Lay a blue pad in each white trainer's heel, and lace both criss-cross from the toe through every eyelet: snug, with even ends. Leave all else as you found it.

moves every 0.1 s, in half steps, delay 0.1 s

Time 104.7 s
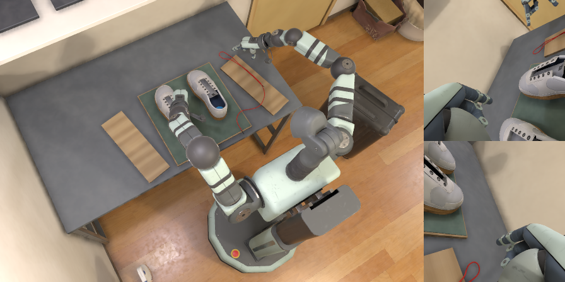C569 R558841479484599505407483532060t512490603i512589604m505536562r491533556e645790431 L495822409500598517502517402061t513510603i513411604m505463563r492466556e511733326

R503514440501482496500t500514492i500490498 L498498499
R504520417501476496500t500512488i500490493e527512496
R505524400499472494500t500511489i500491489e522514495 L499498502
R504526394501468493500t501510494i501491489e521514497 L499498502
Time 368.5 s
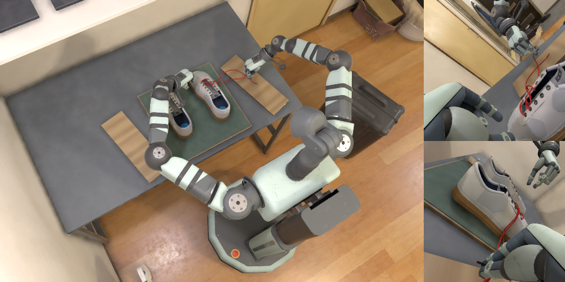C569 R567858459491598485406487467000t511535606i514542605m505537555r492536548e637778431 L501833437522595521441530426009t512476605i513445606m505464562r492466555e476788340

R521546468522474489500
R518536476518480491500
R511524483512486495500
R505510491
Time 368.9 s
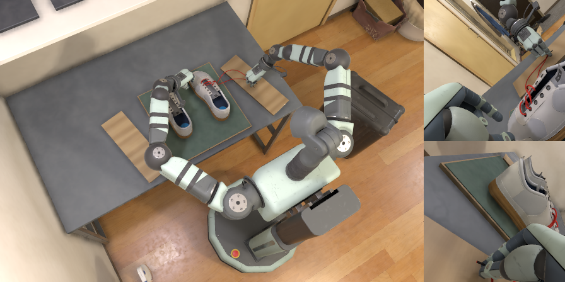C569 R571866454499600498412498453000t511535606i514542605m505537555r492536548e634775430 L501833437522595522441530426009t512476605i513445606m505464562r492466555e476787340

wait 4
R500498497
hold
R500498497
hold
hold
Rt502512497i501493498
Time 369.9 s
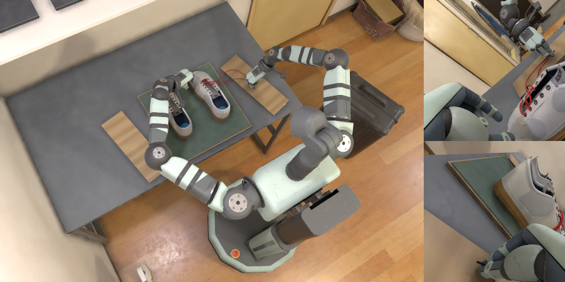C569 R572868453500600500413500450000t511535606i514542605m505537555r492536548e633775430 L501833437522595521441530426009t512476605i513445606m505464562r492466555e476788340

Rt501500500i499507502m500500501
Rt501484502i498526503m500499503r500499502
Rt499464500i497537501m500499503r500499504
Rt502460499i500536498m500499506r500500505
Rm500499504r500499505
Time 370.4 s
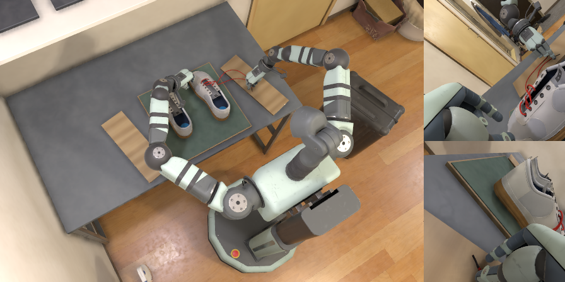C569 R571868453500600500413500450015t511522607i512563608m505537557r492535550e633775430 L501833437522595522441530426009t512476605i513445606m505464562r492466555e476787340

Rt502482496i501514496m500500504r500499504
hold
hold
Ri500503499
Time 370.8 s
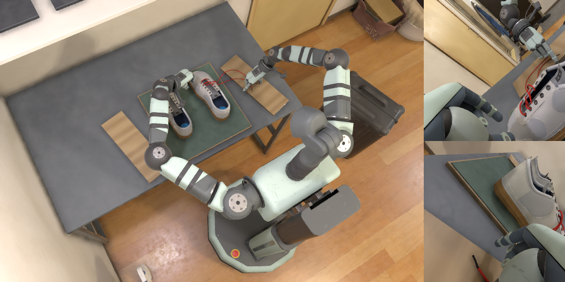C569 R571868453500600500413500450056t513492604i513586605m505536562r492534555e633775430 L501833437522595522441530426009t512476605i513445606m505464562r492466555e476788340

hold
hold
hold
hold
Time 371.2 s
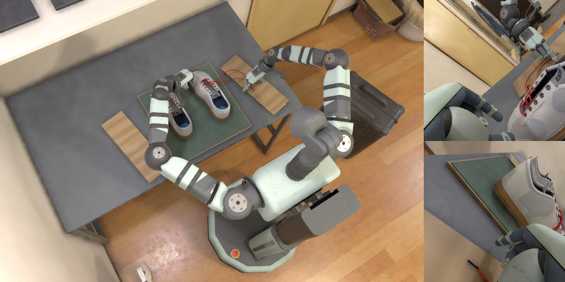C569 R571868453500600500413500450059t513490603i513588604m505536562r492534555e633775430 L501833437522595522441530426009t512476605i513445606m505464562r492466555e476788340

hold
R501496498501498498500t500507502i500498501
R500490500501496498500t500510499i500495501
R503482503500494500500t500512494i500491498
R505476504500492500500t500512489i500490493
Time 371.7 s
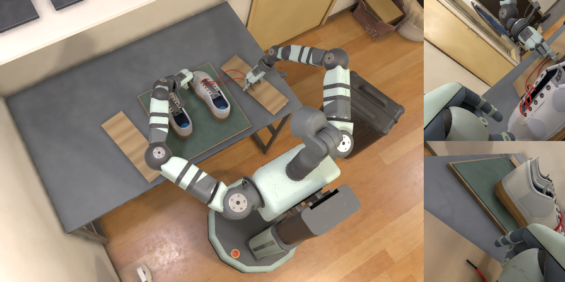C569 R571866454500600500414500449050t513497604i513584605m505536562r492534555e632774430 L501833437522595521441530426009t512476605i513445606m505464562r492466555e476787340

R508468506500488500500t500511488i500490489
R506462508500486500500t500510492i500491489
R508462509500484500500t500510496i500491493
R510468510500482500500t501510498i501491496
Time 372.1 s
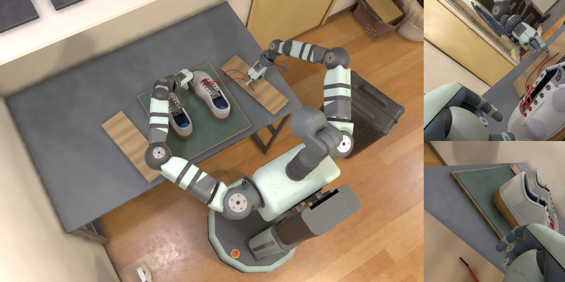C569 R573860456500600500419500441029t513511592i513569594m505536562r492534555e632772429 L501833437522595522441530426009t512476605i513445606m505464562r492466555e476787340

R510482510500480500500t500505499i501491499
R510496510500482500500i501495500
R508510509500482500500i501495500
R508516509500484500500i500496500
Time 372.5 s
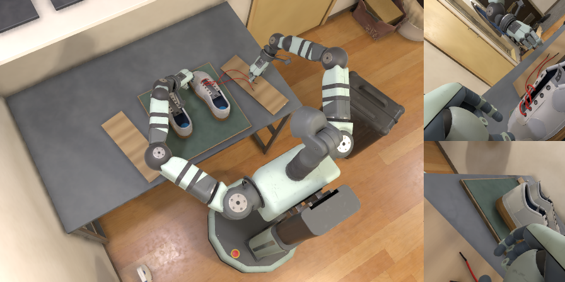C569 R575857458500600500427500431018t513518590i514560592m505536562r492534555e630771429 L501833437522595522441530426009t512476605i513445606m505464562r492466555e476788340

R508516506500486500500t501501500i500497500
R506514505500490500500t501504500
R503508503500494500500t500501500i500498500
R503504500500496500500t500503499i501496498m500500498r500500498
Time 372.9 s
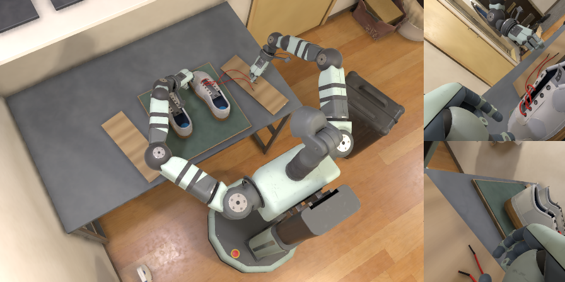C569 R576861460500600500434500425014t514520590i514557592m505536562r492534555e627775430 L501833437522595521441530426009t512476605i513445606m505464562r492466555e476787340

Rt500501500i500500499m500500501r500500501
Rt501502500i500501500m500500501r500500501
Rr500500501
hold
R501502498t500501500i500499500
R501514498500498500500
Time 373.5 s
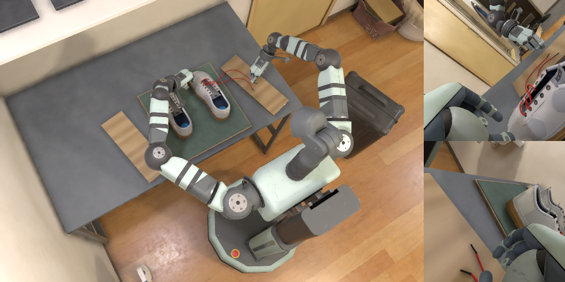C569 R576861460500600500435500424011t515522590i514556591m505536563r492534556e626776430 L501833437522595522441530426009t512476605i513445606m505464562r492466555e476787340

R503530500500496500500t500503499i500497499m500500499r500500499
R503542500500496500500t500501500i500499500m499500500r500500499
R503544500r500499500
R501536498502498501500t500502499i500498499m500500499r500500499
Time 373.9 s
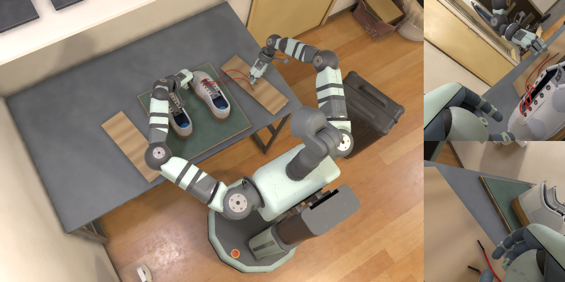C569 R576867461500600500436500423009t515524590i515554591m505536562r492534555e625780431 L501833437522595522441530426009t512476605i513445606m505464562r492466555e476787340

R500524497t500500501i500501500m501500500r500500501
R500512497t500502500i500498500r500501500
Rt500500501i500500501m500500501r500500501
Rt500501499i500499500
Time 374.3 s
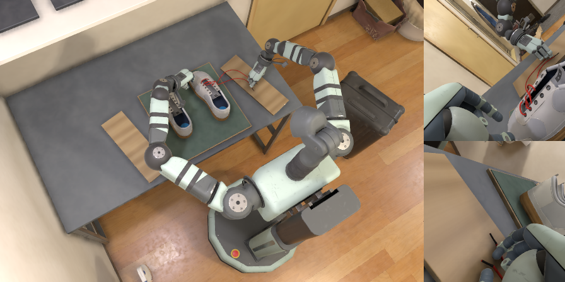C569 R576873461500600500437500422008t515525590i515554591m506536562r492534555e623784432 L501833437522595521441530426009t512476605i513445606m505464562r492466555e476787340

Rt499500500i500500501
Rt499500500
Rt500500501
R501500498
R501502498
hold
R501502498
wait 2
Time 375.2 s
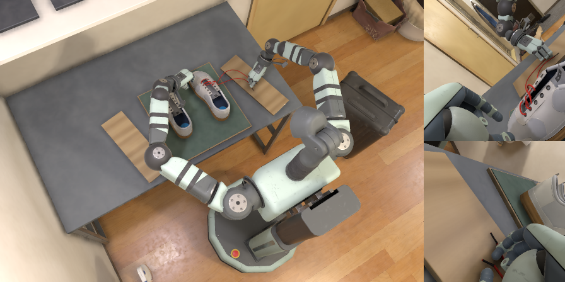C569 R576873461500600500437500422007t515525591i515553591m505536562r492534556e623785432 L501833437522595522441530426009t512476605i513445606m505464562r492466555e476787340

R503504497
Rt500499499
hold
R501506498
hold
Ri499501501
Ri499502501
Rt500501500
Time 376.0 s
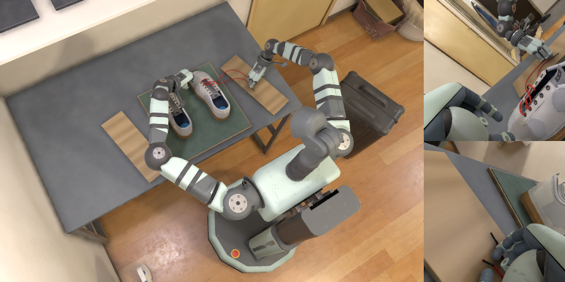C569 R576873461500600500437500422007t514525590i515553590m505536562r492534556e623785432 L501833437522595522441530426009t512476605i513445606m505464562r492466555e476788340

Rt500501501i500500502
Rt500504501i500497502
hold
Rt500504500i500496501
Ri500495500
Rt500502500
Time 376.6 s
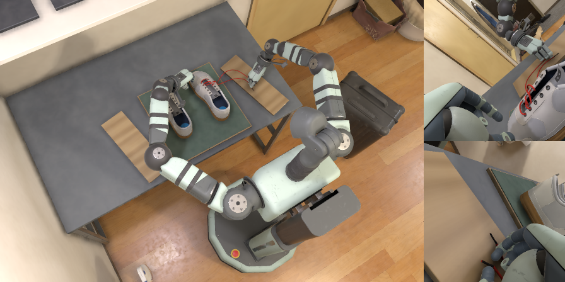C569 R576873460499600500437500422003t514528591i515551591m505536562r492534556e623785432 L501833437522595522441530426009t512476605i513445606m505464562r492466555e476788340

Rt500502500i500495500
Rt500503500
Rt500503500i501496501
Rt500503500i501496501
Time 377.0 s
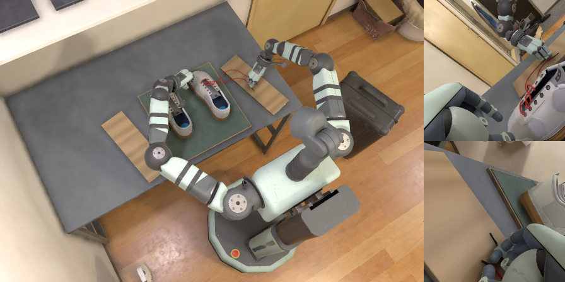C569 R576873460499600500437500422000t515530590i515548591m505536562r492534556e623785432 L501833437522595522441530426009t512476605i513445606m505464562r492466555e476788340

Rt500504500i501496500
Rt500504500i500495500
Rt500504500
Rt500504500i500496500
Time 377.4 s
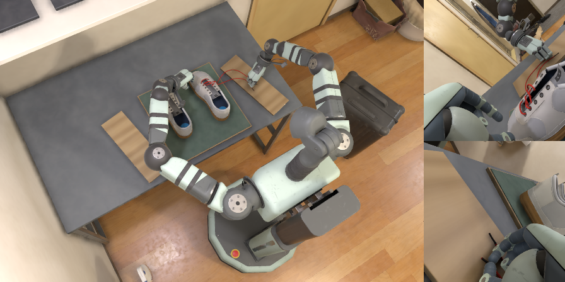C569 R575873460499600500437500422000t515534591i516546592m505536562r492534556e623785432 L501833437522595522441530426009t512476605i513445606m505464562r492466555e476788340

Rt500505499i501495499
Rt500502498i500498499
Rt501504497i501495497m500500498r500500498
R506506499t501507496i501492496m500500497
R506496499t501507496r500500497 L501496498500498497500
R504484501498502499500m500500497 L503492497501496496500
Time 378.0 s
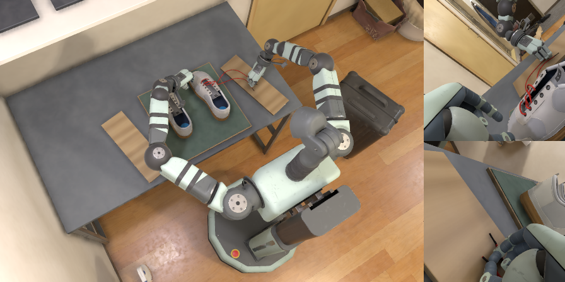C569 R576873460500600500437500422000t515535591i516546591m505536561r492534554e623785432 L501833437522595522441530426009t512476605i513445606m505464562r492466555e476788340

R495466503493506502500m500500497r500500498 L501488493500494490500
R485450506488512505500r500500498 L500484490501492486500
R477438509481520508500m500500497r500500498 L496480489502488481500
R473434511476524506500r500500498 L497476487502488478500
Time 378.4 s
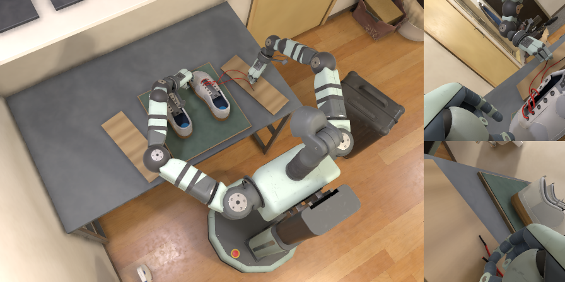C569 R574867461498600495434495425000t515535591i516545592m505536557r492534552e625784432 L501831436527594523446534423009t512476605i513445606m505464562r492466555e475789338

R471434513472526508500m500500497r500500498 L496476489503486477500
R473436514472528508500r500501498 L499476489503486477500
R475440511472526508500m500501498r500501498 L500476487501486477500e487526479
R477442509472526508500 L497474487501486477500
